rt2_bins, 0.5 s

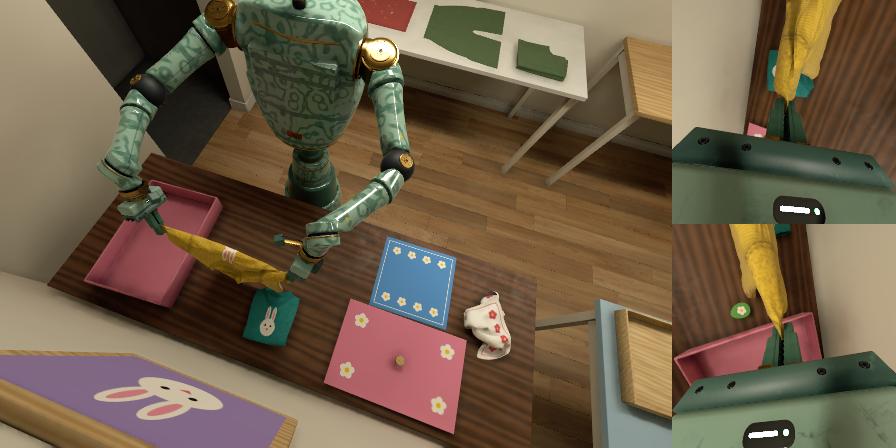R 637 -228 315, 37 29 -88, 92 0 39, 3. L 638 197 316, 37 -30 -88, -92 0 -39, 4. Base. Camera 811 346 1124, -42 -10 -90, -32 95 5

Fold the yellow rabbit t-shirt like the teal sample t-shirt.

0 96 126 105 126 124 128 243 96 126 105 129 125 128 246 128 128 128
